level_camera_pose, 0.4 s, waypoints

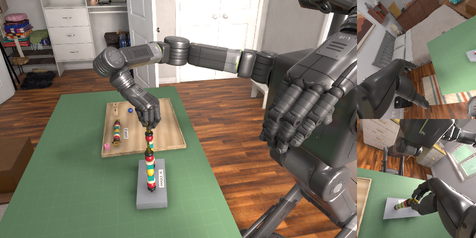R -98 429 699, 0 100 1, 94 0 -34, 8, tips 15 35 125, 23 59 125, 6 57 125, -10 40 66, -21 39 59. L 180 205 326, 0 100 0, 90 0 43, 96, tips 15 12 123, 21 -106 124, 4 -106 125, -13 -107 122, -28 -104 102. Base. Camera 643, 0 51 86, 100 0 0
R476607425500600501594500466008t500500500i500500500m500500500r500500500l500500500 L545551331500600500590500543096t500500500i500500500m500500500r500500500l500500500 B500500500

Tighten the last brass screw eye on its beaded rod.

R475607425500600501554501416000t500501499i500492500m500499499l500500499
